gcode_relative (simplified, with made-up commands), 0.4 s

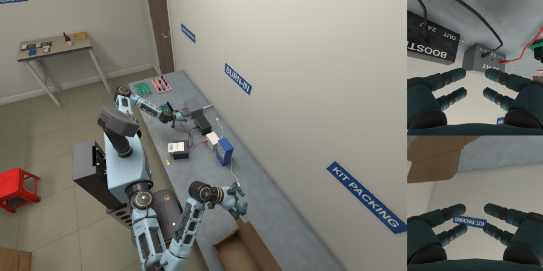R 465 -389 392, 77 -27 -58, 24 96 -14, 25, tips 19 -20 109, 19 20 109, -19 20 109, -19 -20 109. L 454 448 117, 71 41 -57, -58 80 -14, 26, tips 19 21 109, 19 -21 109, -19 -21 109, -19 21 109. Base. Camera 203 -558 1146, 25 58 -78, 93 -37 2

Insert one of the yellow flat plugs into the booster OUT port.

T1 G91 G1 X-0.3 Y1.2 Z0.5 A0.0 B0.0 C0.0 S25.1
T2 G91 G1 X0.0 Y1.1 Z-0.6 A0.0 B0.0 C0.0 S26.2
M100 (base) -2.8 26.1 12.3
